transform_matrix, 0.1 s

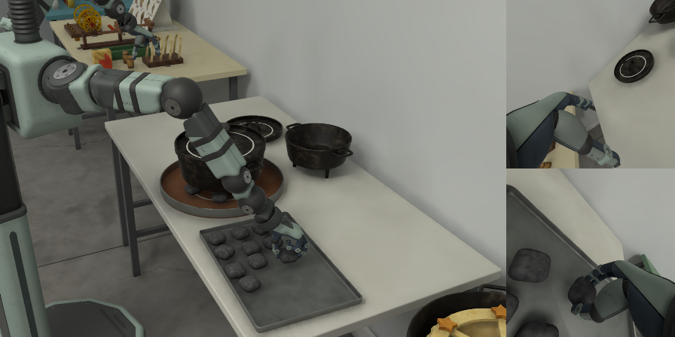R 405 -620 782, 0 -1 -100, 87 -49 0, 39, tips 12 13 104, 20 64 105, 5 65 105, -8 34 50. L 571 321 1051, 1 1 -100, -100 0 -1, 81, tips 12 10 103, 20 -88 105, 5 -90 106, -9 -34 55. Base. Camera -461 -1524 1675, 57 68 -46, 77 -64 0
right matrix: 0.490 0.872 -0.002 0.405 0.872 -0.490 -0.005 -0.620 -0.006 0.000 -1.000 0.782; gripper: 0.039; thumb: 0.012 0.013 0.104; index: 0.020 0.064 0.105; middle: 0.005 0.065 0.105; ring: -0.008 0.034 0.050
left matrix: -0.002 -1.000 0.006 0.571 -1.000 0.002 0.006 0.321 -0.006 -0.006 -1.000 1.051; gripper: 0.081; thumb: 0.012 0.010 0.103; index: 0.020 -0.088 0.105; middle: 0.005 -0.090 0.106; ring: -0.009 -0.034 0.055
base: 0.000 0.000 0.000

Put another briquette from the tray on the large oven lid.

right matrix: 0.396 0.918 -0.003 0.415 0.918 -0.396 -0.004 -0.597 -0.005 -0.001 -1.000 0.823; gripper: 0.024; thumb: 0.014 0.033 0.100; index: 0.019 0.054 0.103; middle: 0.005 0.055 0.103; ring: -0.008 0.034 0.049
left matrix: -0.001 -1.000 0.008 0.570 -1.000 0.002 0.004 0.321 -0.004 -0.008 -1.000 1.051; index: 0.021 -0.089 0.105; middle: 0.005 -0.089 0.105
